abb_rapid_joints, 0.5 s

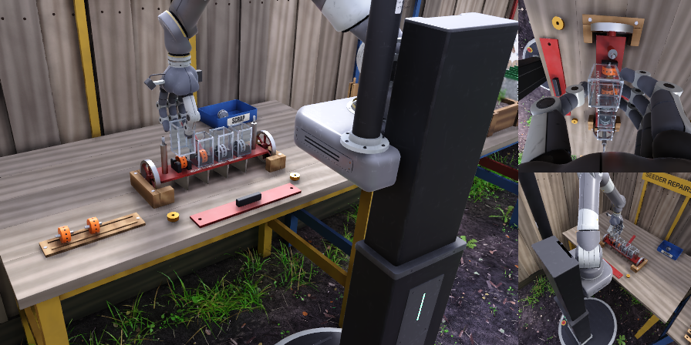R joints -56 40 -31 105 16 51 -9, 518 283 199, -1 0 -100, 100 9 -1, 48, tips 0 -36 176, 30 34 178, 0 35 178, -30 34 178. Torso joints 899. Base. Camera -634 756 719, 74 -48 -47, -52 -85 4
MoveAbsJ [-55.7,40.1,-30.8,104.7,15.6,50.6,-9.2], vmax, fine, tool0;
g_MoveTo 47.7;
Set_thumb [0.0,-36.2,175.6];
Set_index [30.3,34.0,178.1];
Set_middle [0.0,34.8,178.2];
Set_ring [-30.3,33.5,178.0];
Set_torso [899.2];
Set_base [0.0,0.0,0.0];

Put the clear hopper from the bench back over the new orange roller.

MoveAbsJ [-54.7,43.1,-30.6,103.0,18.5,49.2,-10.4], vmax, fine, tool0;
g_MoveTo 32.9;
Set_thumb [0.0,-25.4,173.0];
Set_index [30.3,27.7,177.0];
Set_middle [0.0,28.3,177.1];
Set_ring [-30.3,28.3,177.6];
Set_base [-0.1,0.0,0.0];
